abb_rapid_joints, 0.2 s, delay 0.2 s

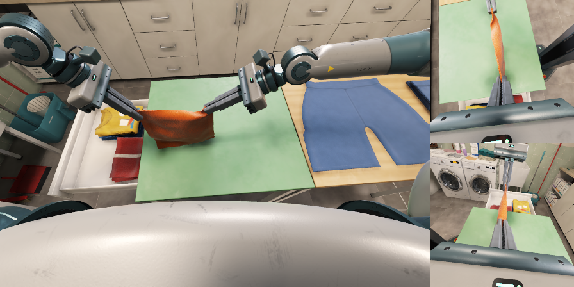R joints 90 45 -105 129 -80 23 157, 445 20 1056, -6 84 -55, 100 6 -1, 3. L joints 113 69 -116 135 -78 59 -26, 429 241 1044, 3 -41 -91, -100 -7 0, 3. Torso joints 763. Base. Head 0 63. Camera 117 1 1467, 45 0 -89, 0 -100 0
T_ROB_R: MoveAbsJ [90.3,45.1,-104.8,129.0,-79.6,23.1,157.2], vmax, fine, tool0;
T_ROB_R: g_MoveTo 2.8;
T_ROB_L: MoveAbsJ [112.5,69.0,-116.1,135.0,-77.9,58.9,-25.6], vmax, fine, tool0;
T_ROB_L: g_MoveTo 3.0;
Set_torso [762.6];
Set_base [0.0,0.0,0.0];
Set_head [0.0,63.1];

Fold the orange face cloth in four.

T_ROB_R: MoveAbsJ [84.0,43.1,-100.5,119.3,-70.4,27.0,143.4], vmax, fine, tool0;
T_ROB_R: g_MoveTo 3.4;
T_ROB_L: MoveAbsJ [107.5,64.9,-116.3,126.4,-78.3,56.0,-31.0], vmax, fine, tool0;
T_ROB_L: g_MoveTo 3.5;
